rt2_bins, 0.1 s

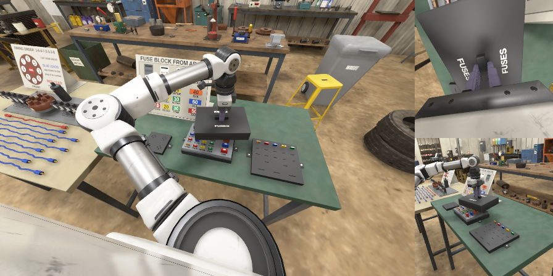R 698 62 145, 1 0 -100, 97 22 1, 17. Base. Camera 245 18 541, 62 15 -77, 23 -97 0

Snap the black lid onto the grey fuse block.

0 118 135 126 128 126 113 255 128 128 128
